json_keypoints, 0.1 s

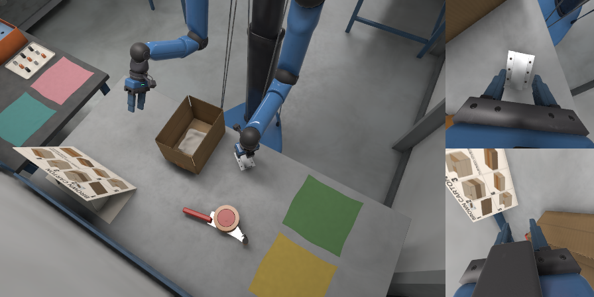R 547 -259 279, 62 8 -78, -78 5 -62, 41. L 418 192 77, -11 -14 -98, -78 62 0, 56. Base. Camera 894 430 1239, -34 -26 -90, -52 85 -5
{"right": {"points": [472.4, -268.6, 372.6, 571.3, -260.2, 298.6, 523.4, -257.0, 260.4]}, "left": {"points": [431.0, 208.3, 194.9, 388.4, 215.5, 76.7, 447.6, 168.5, 76.7]}, "base": [0.0, 0.0, 0.000]}

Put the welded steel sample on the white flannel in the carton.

{"right": {"points": [474.1, -291.9, 369.2, 574.1, -284.4, 296.5, 526.8, -281.1, 257.7]}, "left": {"points": [431.1, 208.5, 180.4, 388.9, 215.6, 62.1, 448.2, 168.6, 62.3]}}
